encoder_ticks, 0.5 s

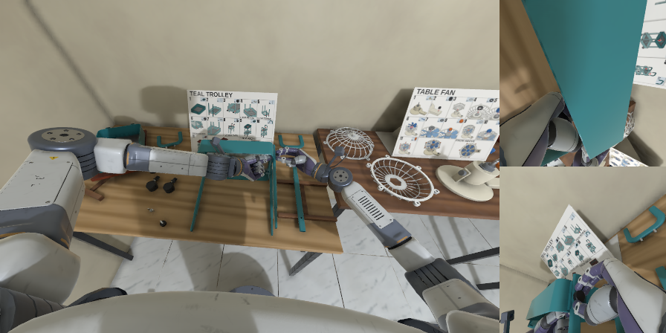R joints 24 37 -36 94 109 -26 33, 583 -69 161, -2 100 0, 98 2 -20, 15, tips 15 32 124, 24 61 125, 6 62 125, -10 40 61, -21 40 56. L joints 82 37 -109 109 23 -26 -133, 567 -26 156, 47 -88 3, -22 -9 97, 0, tips 17 -39 125, 17 -51 126, 6 -45 62, -10 -43 56, -22 -42 51. Torso joints 630. Base. Head 5 49. Camera 128 7 618, 65 5 -76, 8 -100 0
2321,2464,1641,3119,3286,1751,2421,15,15,32,124,24,61,125,6,62,125,-10,40,61,-21,40,56,2978,2469,806,3293,2306,1755,534,0,17,-39,125,17,-51,126,6,-45,62,-10,-43,56,-22,-42,51,630,0,0,2048,2101,2608

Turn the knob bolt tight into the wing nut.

2489,2558,1456,3141,3170,1695,2912,0,16,42,121,23,56,124,6,56,123,-10,41,58,-21,41,53,2978,2467,806,3293,2306,1755,534,0,18,-54,119,19,-39,121,6,-45,62,-10,-43,56,-22,-42,51,630,0,0,2048,2102,2608
